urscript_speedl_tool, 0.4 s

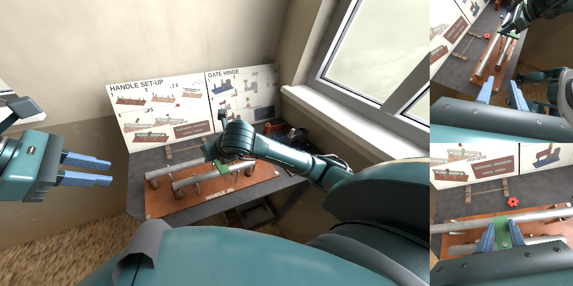R -2 380 339, -24 81 54, 91 -1 41, 30. L -232 263 177, 56 76 33, 50 1 -87, 33. Base. Head -20 45. Camera 528, 0 70 71, 100 0 0

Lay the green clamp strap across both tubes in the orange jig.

speedl(in_tool([-0.018, -0.019, -0.006, -0.08, -0.01, 0.12]), a=5) # right
rq_move(255) # right
speedl(in_tool([0.000, 0.000, 0.000, 0.00, 0.00, 0.00]), a=5) # left
rq_move(179) # left
set_base([0.000, 0.000, 0.000])
set_head([0.00, 0.00])
